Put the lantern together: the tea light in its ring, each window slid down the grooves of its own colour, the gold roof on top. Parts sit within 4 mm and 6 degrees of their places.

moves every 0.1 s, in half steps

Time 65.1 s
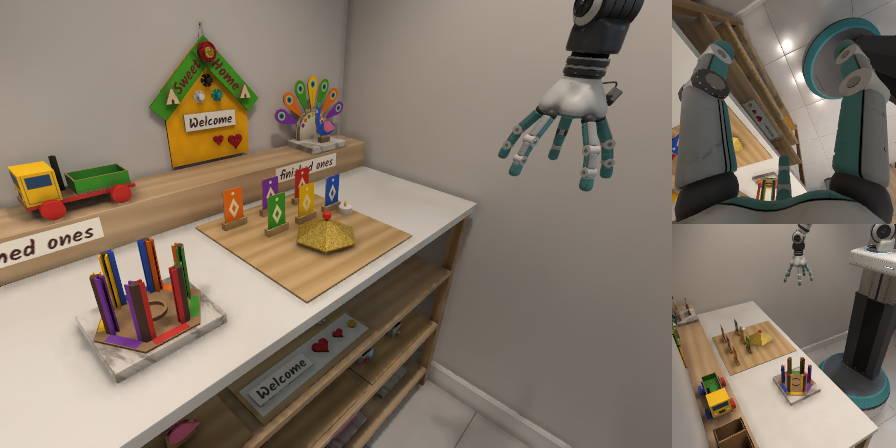C527 R606546409500600500448500415158t500410647i585472647m553573647r447573647l415472647e608400352

R500498498
Ri502499499l498499499
Ri510497495l490497495
Ri519494489l481494489
Ri518494489l482494489
Ri516495489l484495489
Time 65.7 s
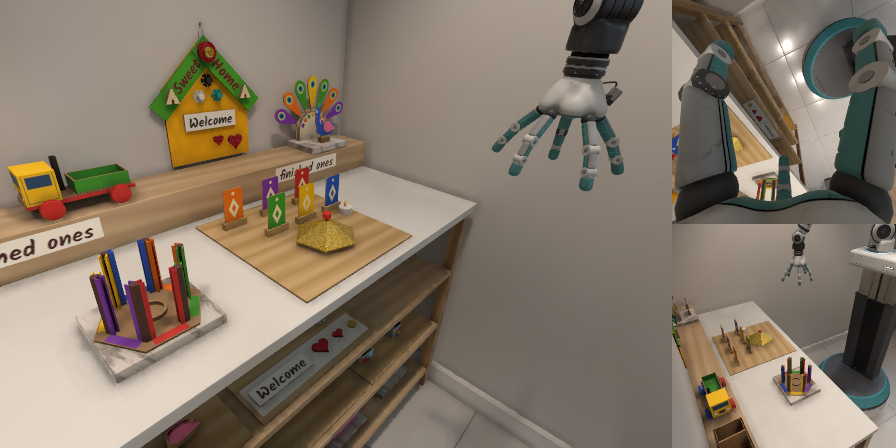C527 R606546409500600500448500415158t500410647i603466637m553573647r447573647l397466637e608400352

Ri512496491l488496491
Ri507498494l493498494
Ri504499496l496499496
Rt500496498m499499500r501499500
Rt500503499i498501501m496495501r504495501l505502504
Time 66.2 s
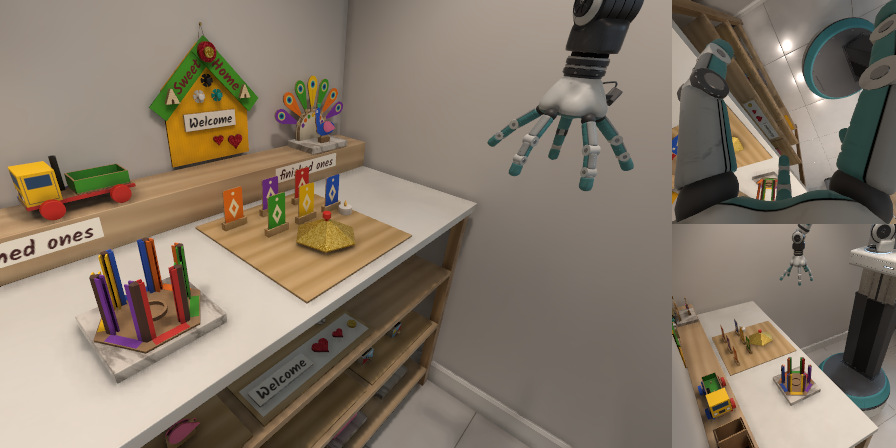C527 R606546409500600500448500415158t500408646i612464629m552572647r448572647l388464629e608400352

Rt500511503i497501502m488483505r512483505l517505512
Rt500533508m488483505r512483505l517505512
Rt500533507m489484504r511484504l517505511
Rt500533504m492489501r508489501l514505508
Rt500531500
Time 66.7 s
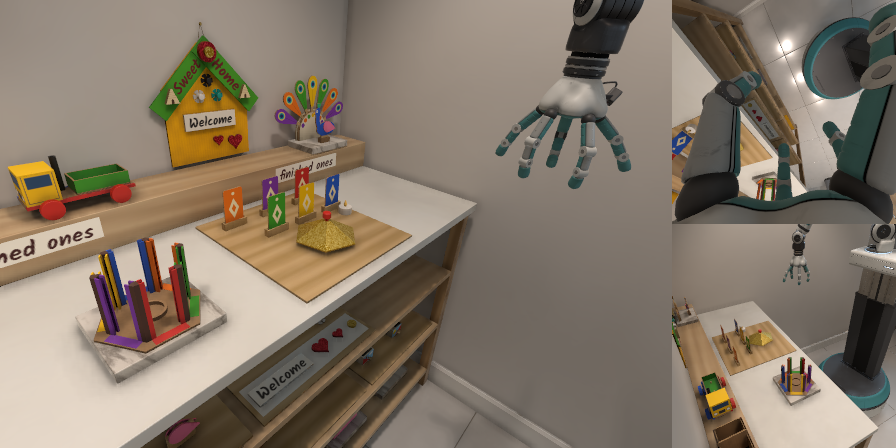C527 R606546409500600500448500415103t500449654i609465632m537551652r463551652l410471645e608400352

Rt500527498m496495499r504495499
Rt500524497m496495499r504495499
Rt500523495m496495498r504495498
Rt500523494m496495498r504495498
Rt500517495m497495498r503495498
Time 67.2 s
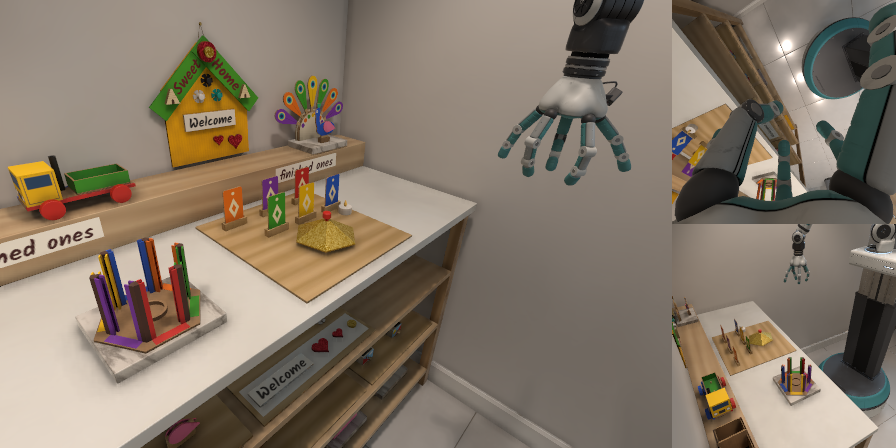C527 R606546409500600500448500415063t500488648i609465632m531544649r469544649l414472647e608400352

Rm497495498r503495498
Rm497495497r503495497
hold
hold
R502498496
hold
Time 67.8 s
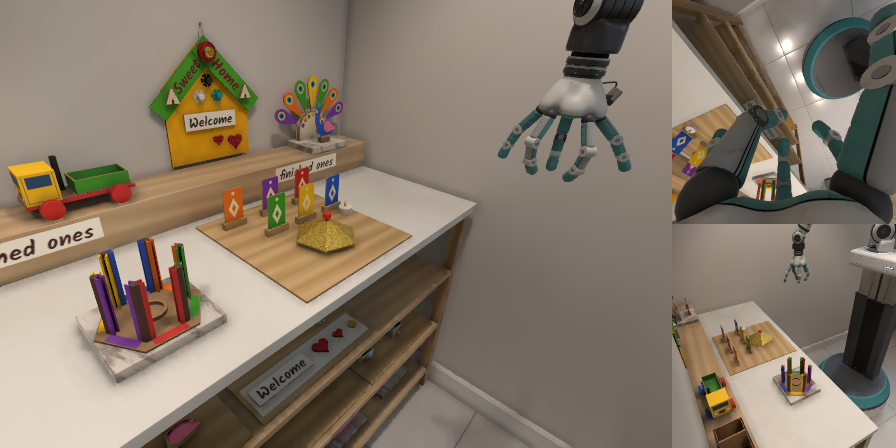C527 R606546409500600500448500415051t500494646i609465632m528538646r472538646l414472647e608399351

hold
R500498498
B503498500
B510495500
B521489500
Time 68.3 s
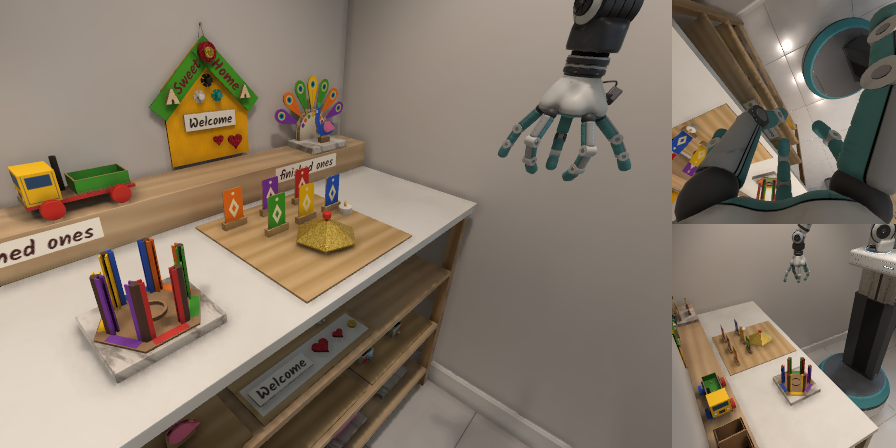C527 R605546410500600500448500415051t500494646i609465632m528538646r472538646l414472647e607399353

B531484500
B540479500
B545477500
B549475499
B550474499
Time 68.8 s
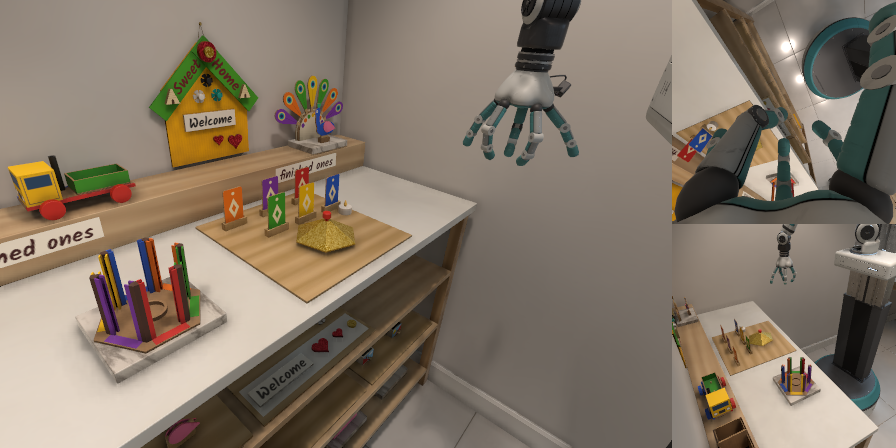C527 R593546431500600500448500415051t500494646i609465632m528538646r472538646l414472647e595399373

B548475500
B544477500
B539480500
B531484500
B521489500
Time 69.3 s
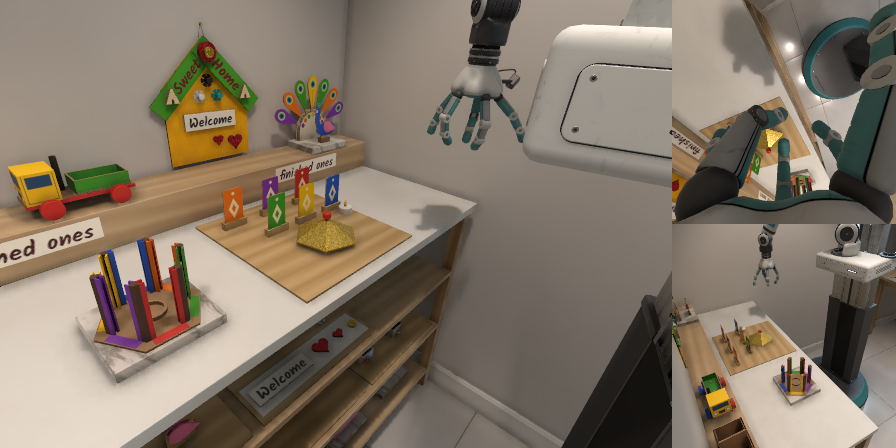C527 R579546453500600500448500415051t500494646i609465632m528538646r472538646l414472647e582399395

B511494500
hold
hold
hold
hold
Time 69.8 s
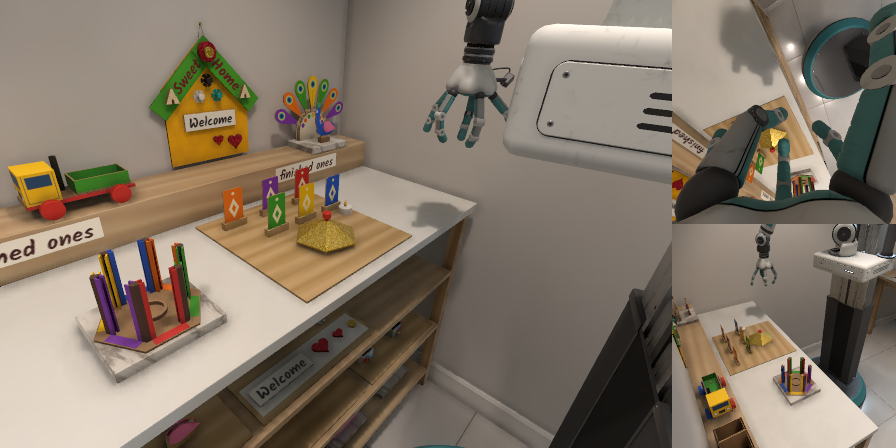C527 R578546455500600500448500415051t500494646i609465632m528538646r472538646l414472647e580399397

hold
hold
hold
hold
R488504502500498500500
